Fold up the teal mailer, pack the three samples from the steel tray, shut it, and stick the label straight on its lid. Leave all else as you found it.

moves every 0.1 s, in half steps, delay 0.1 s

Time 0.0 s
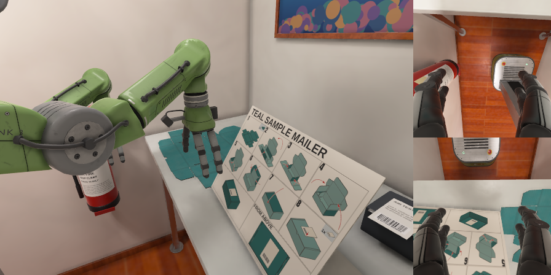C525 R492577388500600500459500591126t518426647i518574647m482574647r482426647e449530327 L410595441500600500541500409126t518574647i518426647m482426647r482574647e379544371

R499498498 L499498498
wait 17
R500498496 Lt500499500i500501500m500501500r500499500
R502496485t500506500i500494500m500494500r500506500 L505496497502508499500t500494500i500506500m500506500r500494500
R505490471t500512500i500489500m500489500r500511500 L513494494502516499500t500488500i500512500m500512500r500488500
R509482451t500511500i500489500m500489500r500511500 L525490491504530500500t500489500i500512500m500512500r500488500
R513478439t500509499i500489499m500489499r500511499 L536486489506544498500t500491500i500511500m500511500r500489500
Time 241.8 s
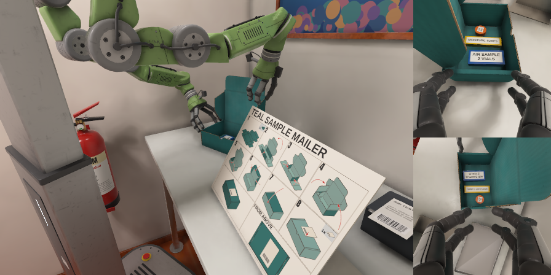C525 R545556463488595529571488569034t518475646i518525646m482525646r482476646e488507405 L497601510548575455431500428105t518560647i518440647m482440647r482560647e419519489

R499442580487500475500t500503500i500496500m500496500r500504500
R495450588489502478500t500496502i500506502m500506502r500493502
R495454591490502480500
R490460587490500483500
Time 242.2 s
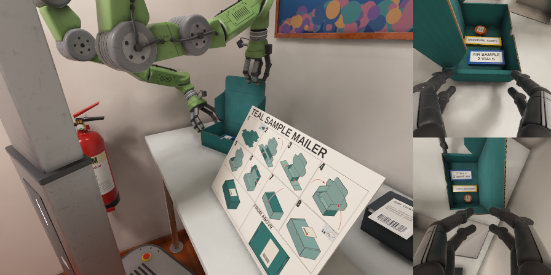C525 R546544480505598520569482570027t518478646i518521646m482521646r482480646e488501415 L497601510548575455431500428105t518560647i518440647m482440647r482560647e420519489

R483470577492500486500
R478482564497500490500
R477494539
R483500520 Lt498495500
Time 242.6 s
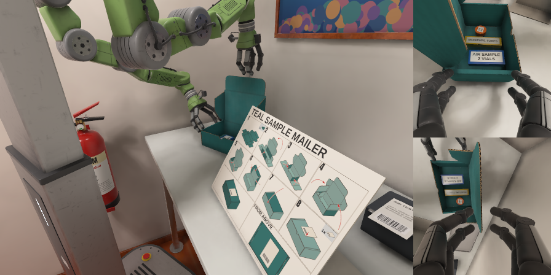C525 R542538496514598514567480571029t518477647i518523646m482523646r482477646e489496426 L497601510548575455431500428104t518561647i518440647m482440647r482560647e419519489

R492502506500500500500
hold
hold
Lt497495501
hold
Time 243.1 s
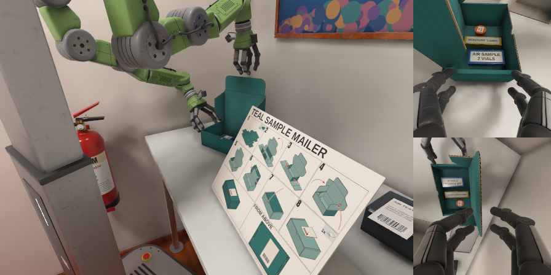C525 R540538497514598514567480571029t518477647i518523646m482523646r482477646e488496428 L497601510548575455431501428105t519560646i518440647m482440647r482560647e419520488

Rt500502500i500499500m500499500r500501500
R501508502t500505500i500496500m500496500r500504500
R503518500t500505500
R504532499t500505500i500496500m500496500r500504500
R506544501503500500500t500505500i500496500m500496500r500504500
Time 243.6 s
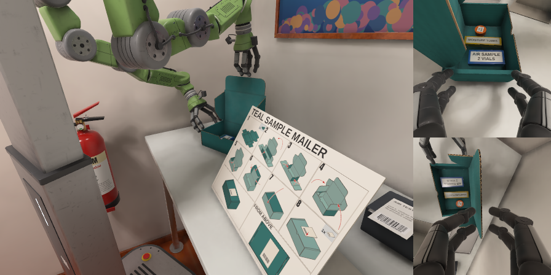C525 R541541497514598514567480571022t518482647i518519646m482520646r482480646e488497427 L497601510548575455431501428105t519560646i518440647m482440647r482560647e419520488

R504542502t500505500i500496500m500496500r500504500
R501530502t500505500i500496500m500496500r500504500 Li500507502
R500516500t500505500i500496500m500496500r500504500
R500506500t500505500i500496500m500496500r500504500
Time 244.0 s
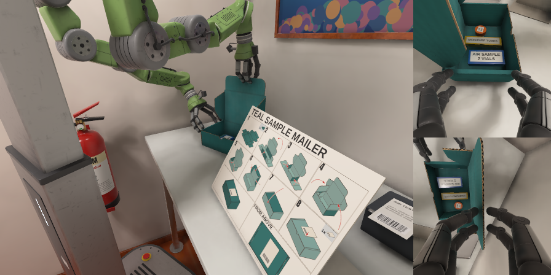C525 R541549497514598515567479571011t518488647i518515646m482515646r482484646e488501427 L497601510548575455431501428105t519560646i518440647m482440647r482560647e419520488

Rt500505500i500496500m500496500r500504500 Lt496495502
R501500502t500505500i500496500m500496500r500504500 Li500507501
R501500502t500505499i500496500m500496500r500504500
Rt500501499i500496500m500496500r500504500
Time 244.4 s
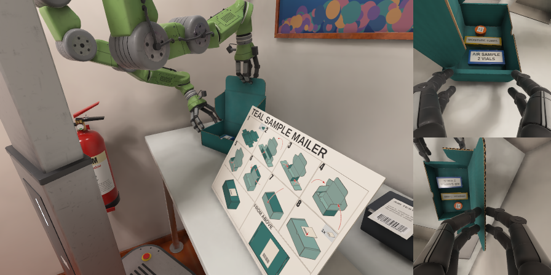C525 R541549498514598516567479571002t518493647i518511646m482511646r482489646e488501427 L497601510548575455431500428104t518560647i518440647m482440647r482560647e419520489

R494500492i500501500m500501500r500504500 Li500506501
R485500484i500501500m500501500r500504501
R475504473502500499500r500504500
R470508470502500496500t500505498i500490497m500490497r500507497e471524464
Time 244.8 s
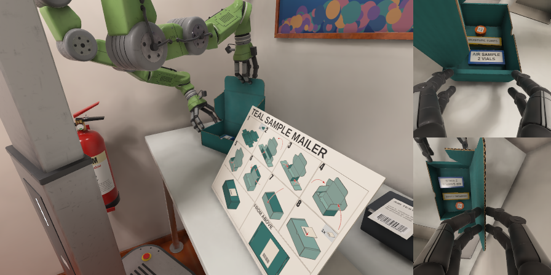C525 R539549495514598516567479571003t518493646i518512647m482511647r482493647e487502425 L497601510548575454431500428105t518561647i518440646m482440647r482560647e419519489

R475512473508500491500t500512494i500479490m500479490r500517490
R486514485516500485500t500518490i500470484m500470484r500525484 Lt497495500
R494518492520500480500t500518490r500525484 Lt497495500i500506502
R498522497523500478500m500473485
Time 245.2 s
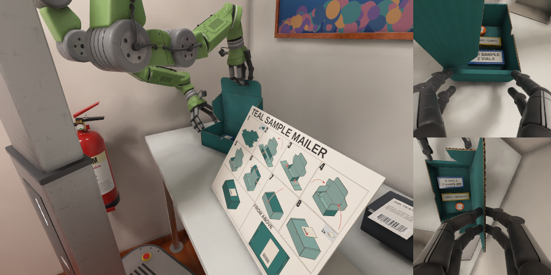C525 R535550491523594525565466568000t518496645i518509646m482508646r482495645e479508415 L497601510548575454431500428105t518560647i518439646m482440647r482560647e419520489

R499526498525500477500 Li500507502
R500532500527500475500t500516491m500473484r500523486
R503538500525500474500i500472484m500472484
R503544500524500475500 Lt497498501i500509502
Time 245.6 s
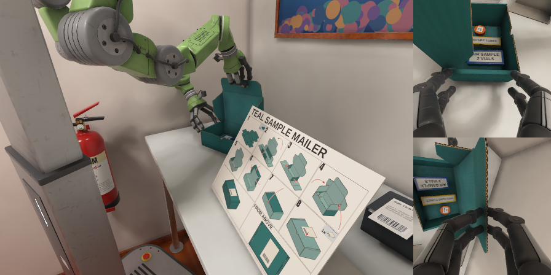C525 R535551491539581543556442559000t518497644i518510646m482510646r482497644e471517404 L497601510548575455431500428105t518558647i518438646m482440647r482560647e420520489

R503548500524500475500
R503552500525500477500 Li500510502
R503550500525500477500
R503544500524500475500 Li500510502
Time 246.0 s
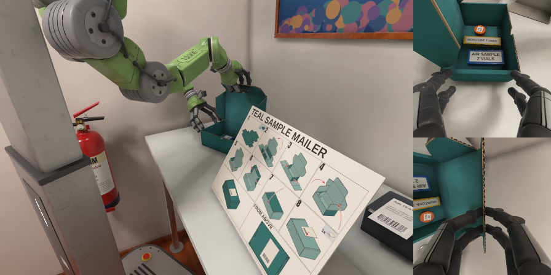C525 R535556491553562557543422545000t518497644i518509646m482509646r482497644e463524392 L497601510548575455431500428104t518559647i518439647m482440647r482560647e420520489

R502540499524500475500 Lt497498500
R502540499525500474500
R502538499525500477500 Li500510501
R503534500522500479500t500517490i500473485m500473485r500524485
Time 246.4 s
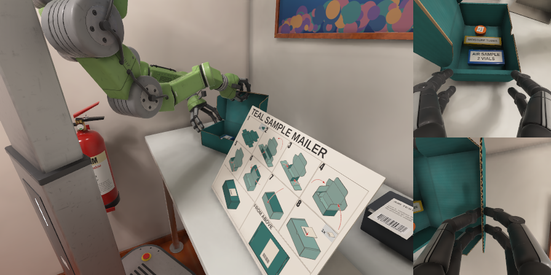C525 R535561491563539567527408528000t518496645i518509646m482509646r482496645e458531384 L497601510548575455431500428105t518560646i518439647m482440647r482560647e419520489

R503530500515500484500 Lt497498501
R503524500510500490500
R501518502505500496500 Li500510502
hold
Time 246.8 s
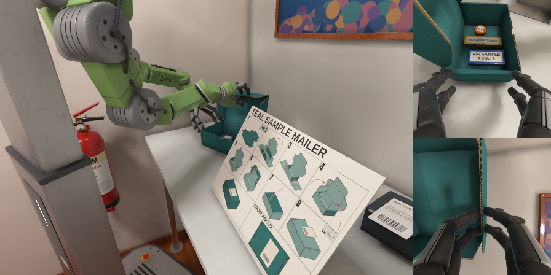C525 R535564492567524571516403517000t518496645i518509646m482509646r482496645e457537381 L497601510548575455431500428105t518561646i518440646m482440647r482560647e419520489

R502510499
hold
hold
R502508499495500504500t500515491i500477488m500477488r500521487
R500506497490500507500t500506497i500490496m500490496r500509495
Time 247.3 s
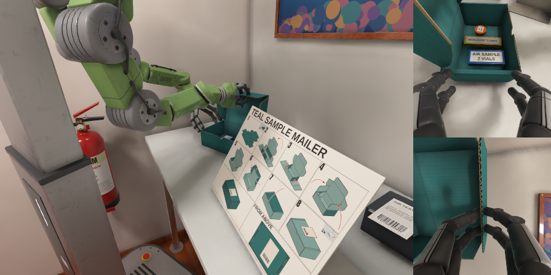C525 R535564492567523571516403517000t518496645i518509646m482509646r482496645e456538381 L497601510548575455431500428105t518560647i518440646m482440647r482560647e419520489

R499500496487502512500t500499500i500500501m500500501r500499500
R498496494483502517500t500499500i500501500m500501500
R495490494480500520500t500499500i500502500m500502500r500499500
R495488494478500521500t500498499i500502499m500502499r500499499e506478511
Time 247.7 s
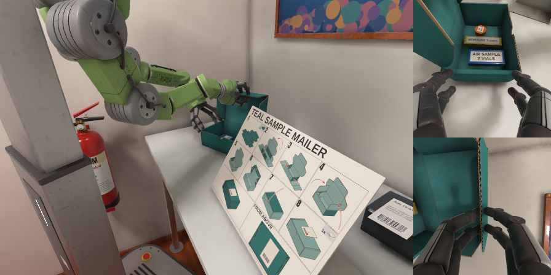C525 R534563491565534568523406524001t518494646i518511647m482511647r482494645e457533381 L497601510548575455431500428105t518561647i518440646m482440647r482560647e419520489

R495486494478500521500t500495500i500504500m500504500r500495500 Lt497497501
R496486495477500519500t500488501i500511500m500511500r500488501
R501492502475500521500t500483502i500518500m500518500r500482502
R509496508475500523500t500480501i500522499m500521499r500479501 Lt497496501
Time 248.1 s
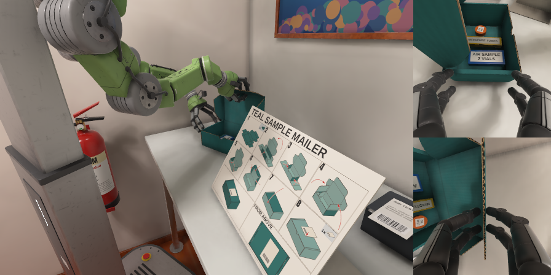C525 R533560489559553561536415538012t518488646i518516646m482516646r482490645e458529384 L497601510548575455431500428105t518561647i518440646m482440647r482560647e419520489

R511496512475500526500t500481500i500519500m500519500r500479501
R511498512473500527500t500481500i500517500m500517500r500480500
R512500513472500526500t500482500i500516501m500517501r500480500
R514502515473500525500t500487500i500511500m500511500
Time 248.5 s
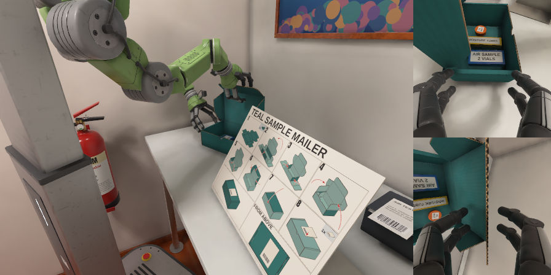C525 R534560490547573550550432553058t518465647i518539646m482538646r482466647e465524395 L497601510548575455431500428105t518561647i518440646m482440647r482560647e419520489

R515506516473500525500t500492500i500506500m500506500 Li500509503
R517512517473500525500 Lt498496501
R516516515475500526500
R513516510476500525500r500499500 Li500509502
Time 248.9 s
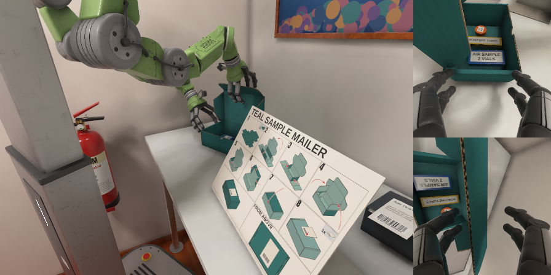C525 R537562493532588534561453564082t518451647i518549647m482549647r482452647e475518409 L497601510548575455431501427104t518561647i518440647m482440647r482560647e419520488

R504520502477500522500
R493522490479500518500 Lt497495500
R474516472484500515500 Li500508501
R459510455488500511500
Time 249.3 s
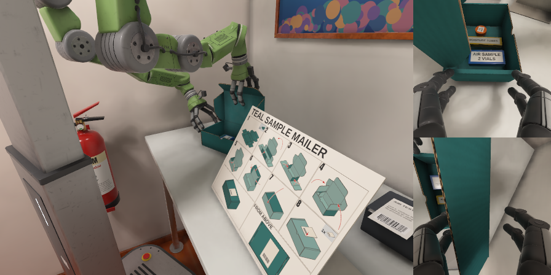C525 R537566494517597518567476570082t518451647i518549647m482549647r482451647e483512420 L497601510548575455431501428104t519561647i518441647m482440647r482560647e419520488

R451506447492500509500
R447508445493500508500
R447518445492500509500e470518460 Lt497495501i500508501e503502498
R452526448490500510500m500499500
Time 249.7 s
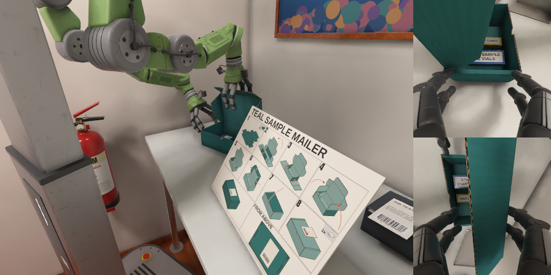C525 R527568483510599511568485572084t518451647i518550647m482550647r482451647e477512413 L497601510548575455431501428105t519560646i518440647m482440647r482560647e419520488

R463524460492500509500i500498500m500498500 Lt497495502
R473518470494500505500i500497500m500497500
R486510485
R495504494i500496500m500496500
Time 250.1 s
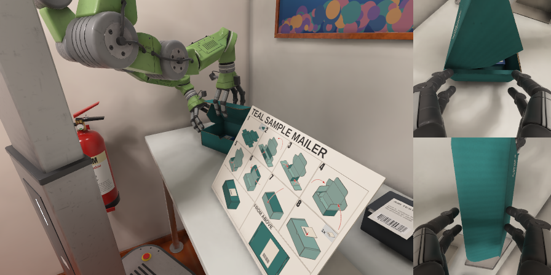C525 R519572474506600506569492572084t518451647i518551646m482551646r482451647e473515406 L497601510548575455431501428105t519561647i518440646m482440647r482560647e419520489

Ri500496500
Ri500496500 Lt496494501
Ri500496501m500496501
R499502498498500501500
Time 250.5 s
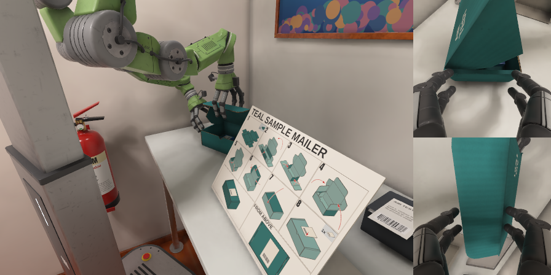C525 R518573473505600505569492572084t518451647i518550646m482550646r482451647e472515406 L497601510548575455431500428105t519561647i518440646m482440647r482560647e420519489

R492508493498500504500i500496501 Li500508502
R486518485496500505500i500496500 Lt497494501
R484532482493500508500m500497500
R486544485492500506500
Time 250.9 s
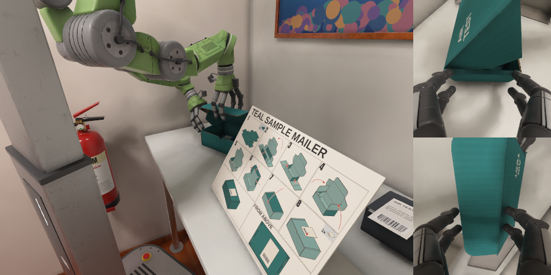C525 R517574472503600504569495572082t518451647i518549647m482548647r482451647e472515405 L497601510548575454431500428104t518560647i518440646m482440647r482560647e420519489

R502546503495500504500
R521544522i500499500m500499500
R531542532503500498500t500505500r500505500
R531544532508500494500t500509500m500499500r500510500 Lt497497501
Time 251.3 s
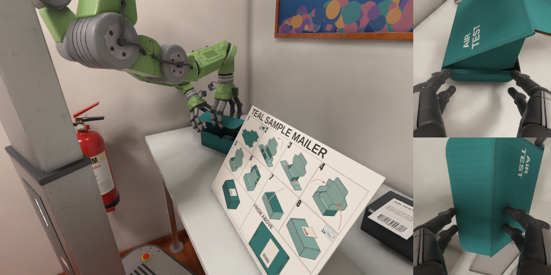C525 R516583472501600501569499573089t518443646i518549646m482548646r482443646e474517408 L497601510547575454431500428104t518559647i518439647m482440647r482560647e420519489

R529536529510500490500t500507500i500495500m500495500r500503501
R521532522512500489500t500509500i500491500m500491500r500506501 Lt499497501i500509502
R514528515512500489500t500507500i500492500r500505501
R509524508508500491500t500506500i500497500m500497500r500504500 Lt500497501
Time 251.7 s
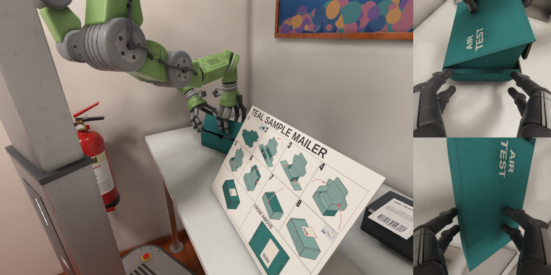C525 R522591477507600507568490572079t518449646i518544646m482544646r482448647e475521410 L497601510548575455430501429103t517560647i518440647m482440647r482560647e419520489

R504524502502500499500t500503500i500502500m500501500r500501500 Lt500497500
R500524500496502505500m500503500r500499500
R499520498493502508500t500502500i500502501r500499500 Lt500499500
R496516495492500509500i500501501m500501501r500499500 Lt500499500
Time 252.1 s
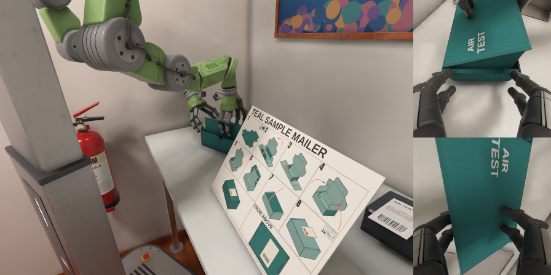C525 R523594479510599510568486572078t518450646i518544646m482544646r482449647e474523409 L496601510548575455430502429103t517559647i518439647m482440647r482560647e420520489

R490510487492500509500i500501501r500499500 Li500510501
R483508480492500509500m500500501 Lt501499501
R472504469490500510500t500504500
R463502460490500510500t500504500r500502500
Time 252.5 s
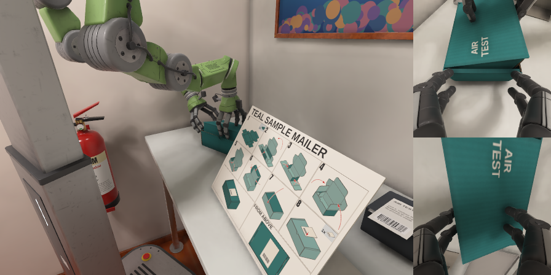C525 R521595476506600507569491572084t518450646i518549646m482549646r482447647e475522409 L497601510548575455429502429104t518560646i518440647m482440647r482560647e419520489

R459500455492500509500t500499500i500500501m500499500r500504500
R461500457493500508500t500499500i500501500r500504500 L492520486
R468500464i500501500 L496510488i500507502
R477502472497500502500 L500498490502496506500e496508488
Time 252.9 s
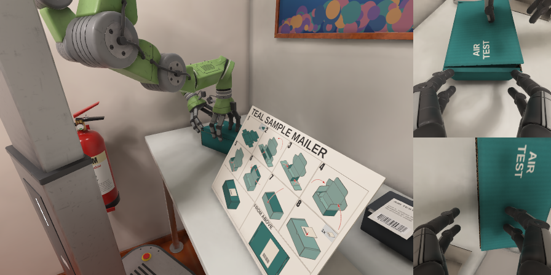C525 R513595468501600502569498572082t518452646i518550647m482549646r482450647e470522403 L496601510547575455430502429102t519559647i518441646m482440647r482560647e419520489

R487502482i500499500e494496492 L500482503505496506500t499500500e491508484
L490472513509498508500i500499500e489502488
Ri500498500e501508502 L472468526516498515500t500502500i500494499
L461468534521500522500i500493499
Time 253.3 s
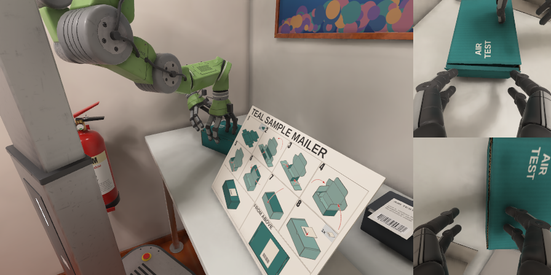C525 R510595465500600501569499572083t518451646i518550647m482549646r482450647e468521400 L496599511545579458431500428095t518558647i518448648m482440647r482560647e417521486

R496506498 L459464535521500522500i500494499
R496512498i500498500 L463460535518500521500t500500499
R498516497 L473468525515500516500
R498518497m500499501 L484478515508500511500
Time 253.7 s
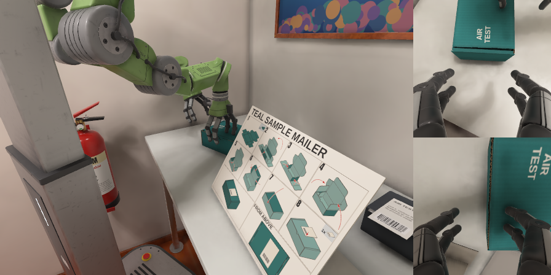C525 R510596464500600500569500572082t518451646i518549646m482549646r482450647e468522400 L487591519532590471431501427103t518560647i518441647m482440647r482560647e415518483

R498518497 L491490504505500506500
R498514497
L499500498
hold
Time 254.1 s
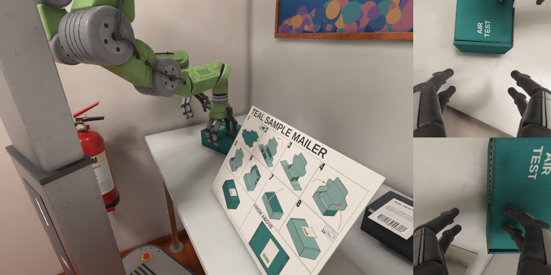C525 R510598464501600501569498572081t518451646i518548646m482548646r482451647e468523400 L485589521528593475431501427104t518560646i518440647m482440647r482560647e414516483

Ri500500501
Ri500501501
Rm500500501
hold
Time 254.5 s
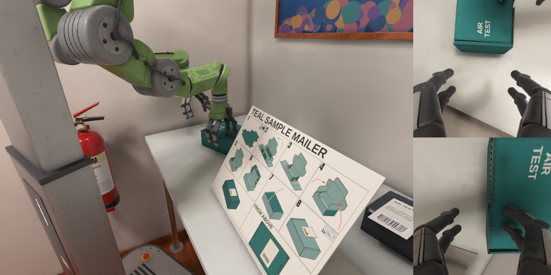C525 R510598464502600502569497572080t518451646i518548646m482548647r482451647e467523399 L485589521527593475431500427104t518560646i518440647m482440647r482560647e415516483

hold
Ri500502501 L500502500
hold
Ri500502500m500501501
Ri500503500
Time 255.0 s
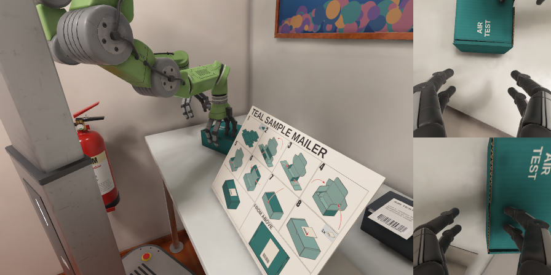C525 R510598464502600502569497572081t518451646i518548647m482549647r482451647e467523399 L485589521527593475431500427104t518560646i518440647m482440647r482560647e415516483

hold
R496508495
R496498495
R496480495
R498454497i500501500m500499500
R498436497i500499500m500499499
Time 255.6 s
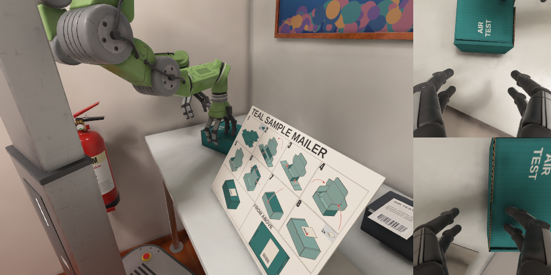C525 R509595464501600501569499572083t518451646i518550647m482550647r482451647e467523399 L485589522527593475431500427104t518560646i518440647m482440647r482560647e415516483

R495434496
R495444496
R498462497i500499500e502494503 Le501498502
R499480498e502504503 Le501496502
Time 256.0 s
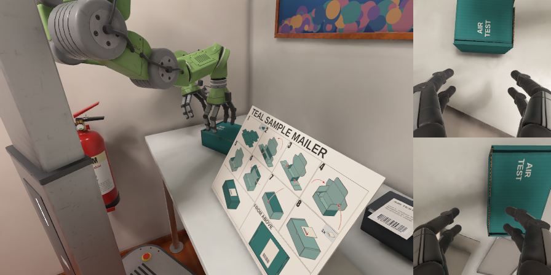C525 R509583463500600501569499572083t518451646i518550647m482549647r482451647e467518398 L485589521527593475431501427104t518560646i518440647m482440647r482560647e415516483

R500492500
hold
hold
hold
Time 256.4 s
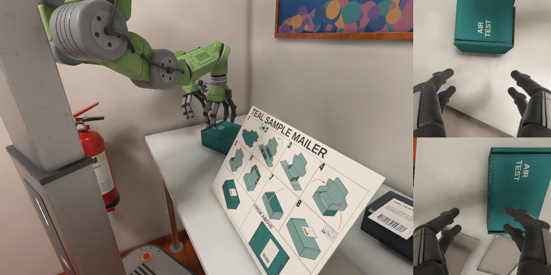C525 R509581463500600500569500572082t518451646i518549647m482549646r482451647e467518398 L485589521527593475431500427104t518560646i518440647m482440647r482560647e415516483

hold
R498498497
R496498495
hold
hold
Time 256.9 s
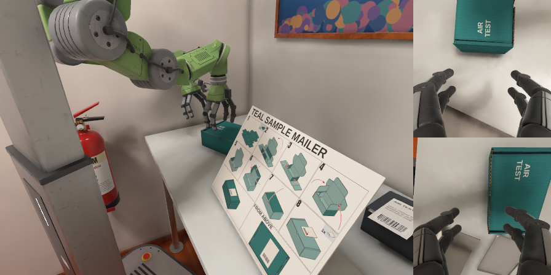C525 R508581463500600500569500572082t518451646i518549647m482549646r482451647e467518398 L485589521527593475431500427104t518560646i518440647m482440647r482560647e415516483

hold
R503488500t500505500i500495500m500494500r500505500 Lt500494500i500504500m500505500r500494500e504486505
R508472504t500511500i500489500m500489500r500511500e507494510 Lt500488500i500510500m500510500r500489500e504484505
R518448507t500511500i500488500m500488500r500512500e513498518 Lt500488500i500511500m500511500r500488500e502490503
